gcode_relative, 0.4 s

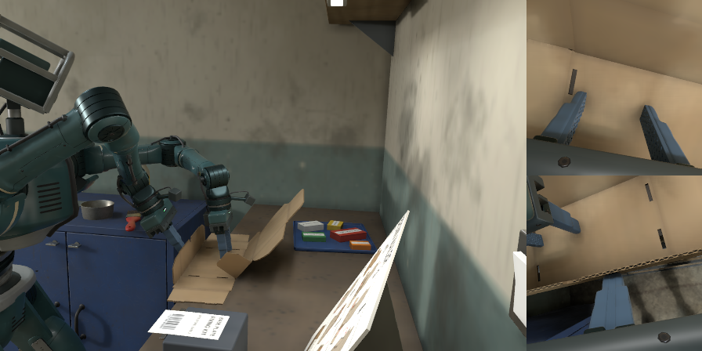R 401 55 952, 53 11 -84, -8 -98 -18, 0. L 510 139 916, 15 -1 -99, -6 -100 0, 62. Base. Camera 617 -1068 1352, -1 98 -18, 100 1 3

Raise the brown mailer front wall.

T1 G91 G1 X26.8 Y-2.4 Z-13.6 A0.0 B0.0 C0.0 S0.2
